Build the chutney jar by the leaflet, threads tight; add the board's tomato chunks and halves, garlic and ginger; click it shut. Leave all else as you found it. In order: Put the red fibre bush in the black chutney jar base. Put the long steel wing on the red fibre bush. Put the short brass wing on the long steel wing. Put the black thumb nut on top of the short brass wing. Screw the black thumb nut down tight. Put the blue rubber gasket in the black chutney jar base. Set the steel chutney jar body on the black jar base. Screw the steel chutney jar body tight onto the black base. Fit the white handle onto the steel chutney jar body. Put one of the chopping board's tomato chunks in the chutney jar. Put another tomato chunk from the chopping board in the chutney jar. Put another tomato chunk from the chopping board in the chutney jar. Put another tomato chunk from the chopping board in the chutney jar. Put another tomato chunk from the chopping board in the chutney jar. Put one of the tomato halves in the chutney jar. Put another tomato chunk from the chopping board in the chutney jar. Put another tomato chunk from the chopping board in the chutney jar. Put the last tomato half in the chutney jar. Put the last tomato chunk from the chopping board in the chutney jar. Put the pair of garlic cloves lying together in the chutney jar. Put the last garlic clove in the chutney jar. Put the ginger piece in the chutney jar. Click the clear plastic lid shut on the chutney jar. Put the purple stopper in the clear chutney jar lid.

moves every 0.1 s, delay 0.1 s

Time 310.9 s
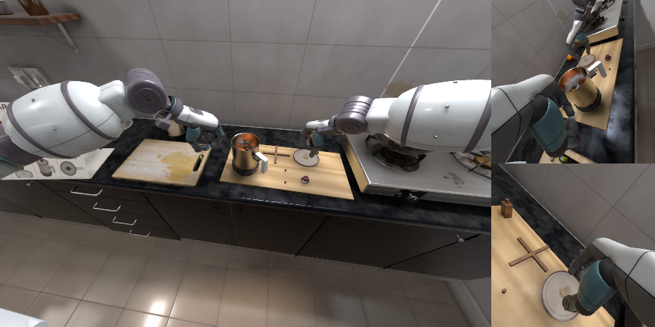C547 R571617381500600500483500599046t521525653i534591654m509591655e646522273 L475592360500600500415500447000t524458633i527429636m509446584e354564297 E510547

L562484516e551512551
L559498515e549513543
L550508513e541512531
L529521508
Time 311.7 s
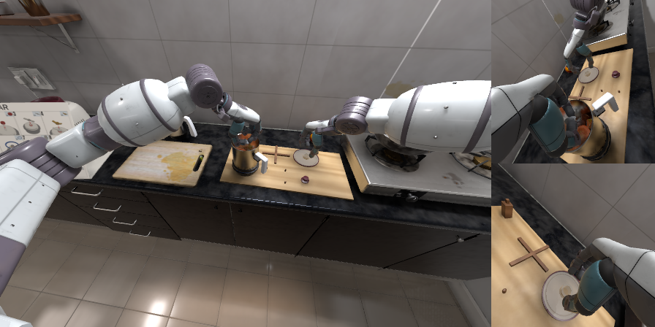C547 R571617381500600500483500599046t521525653i534591654m509591655e646523273 L502598367500600500415500447000t524458634i527430636m509446584e377573315 E510547

hold
Lm500500501
hold
L499500500t500499499i500501499
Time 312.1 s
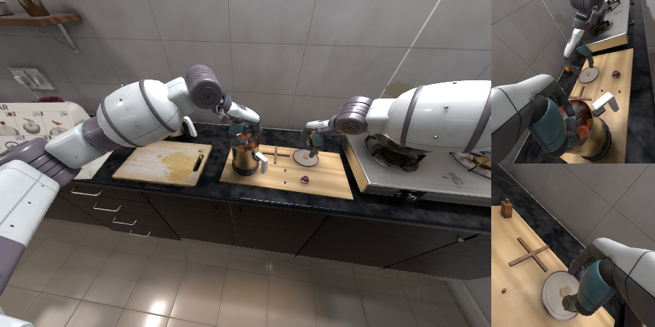C547 R571617381500600500483500599046t521525653i534591654m509591655e646523273 L501598367500600500415500447000t524458634i527430636m508446585e377573315 E510547

Lt500500499i500501500m500500499
L500501500t500501500i500499500m500500499
hold
Lt500502501i500498500
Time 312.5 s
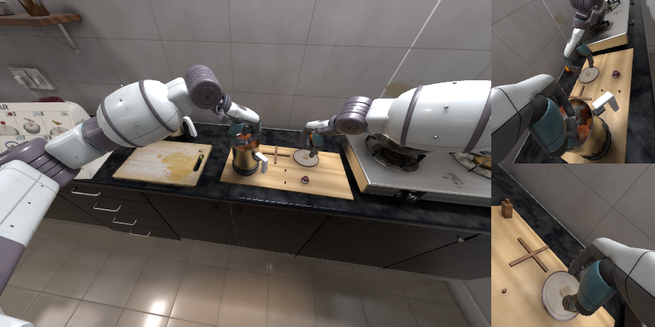C547 R571617381500600500483500599046t521525653i534591654m509591655e646523273 L501598367500600500415500447001t524459633i527429636m509446584e377573315 E510547

Lt500502500i500498500
Lt500505500i499493500m500500503
Lt500507500i498491499m500500506
Lt500510502i498489500m500500507
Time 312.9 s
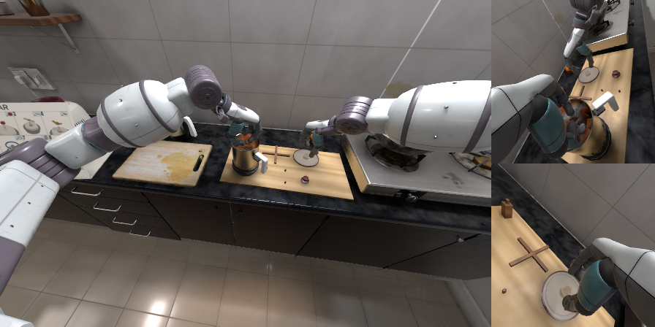C547 R571617381500600500483500599046t521525653i534591654m509591655e646523273 L501598367500600500415500447011t524465633i526421635m509446588e377573315 E510547

Lt501508500i499491500
Lt500504499m500500503
hold
hold
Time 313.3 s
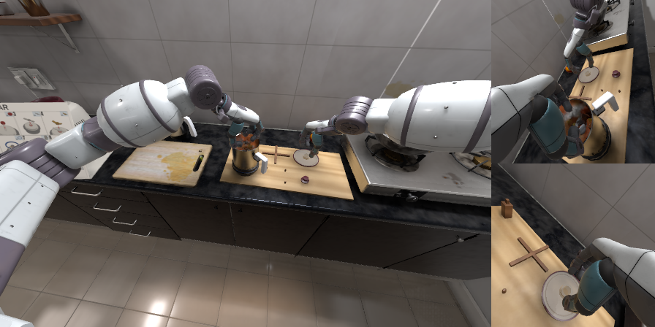C547 R571617381500600500483500599046t521525653i534591654m509591655e646523273 L501598367500600500415500447020t524470633i526414635m508446592e377573315 E510547

L500501500
L497495502
L491484504
L477481511
L459489520
L445501526
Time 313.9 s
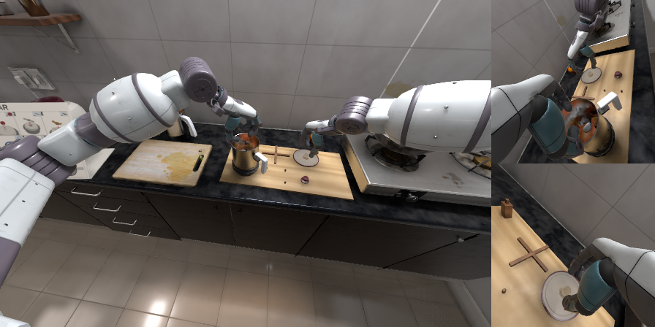C547 R571617381500600500483500599046t521525653i534591654m509591655e645523273 L492592372500600500415500447020t524470633i526414635m508446593e371570312 E510547

L442511527e470492475
L443519527e473495475
L445525526e477498477
L447529526e481501479
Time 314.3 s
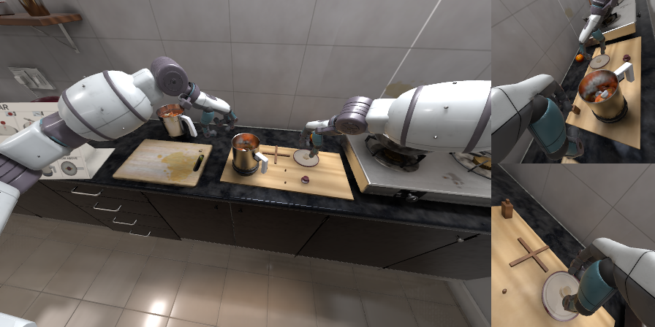C547 R571617381500600500483500599046t521525653i534591654m509591655e646523273 L471598382500600500415500447020t524470633i526414635m508446593e360568302 E510547

L447530525e485501482
L454531522
L466536516
L481531509
